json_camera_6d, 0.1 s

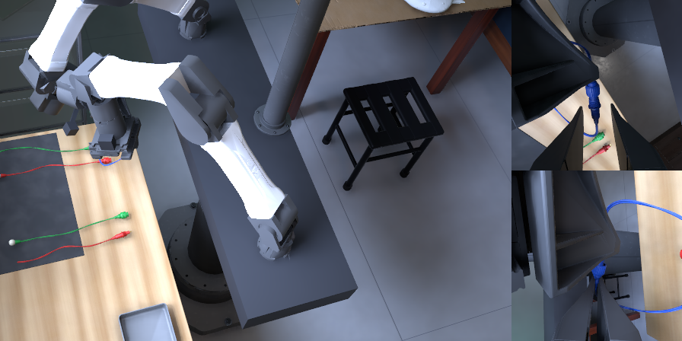R -282 -98 1442, 79 43 44, -60 42 68, 5. L -282 -61 1413, 8 62 78, 99 3 -13, 34. Camera 2040, 18 -51 -84
{"right": {"position": [-0.282, -0.098, 1.442], "rotation": [-0.106, 0.801, -0.590, -0.605, 0.419, 0.677], "gripper": 0.005}, "left": {"position": [-0.282, -0.061, 1.413], "rotation": [0.106, -0.785, 0.611, 0.991, 0.035, -0.127], "gripper": 0.034}}

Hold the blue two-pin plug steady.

{"right": {"position": [-0.282, -0.098, 1.442], "rotation": [-0.104, 0.801, -0.590, -0.606, 0.419, 0.676], "gripper": 0.000}, "left": {"position": [-0.281, -0.061, 1.409], "rotation": [0.109, -0.778, 0.619, 0.991, 0.034, -0.132], "gripper": 0.034}}
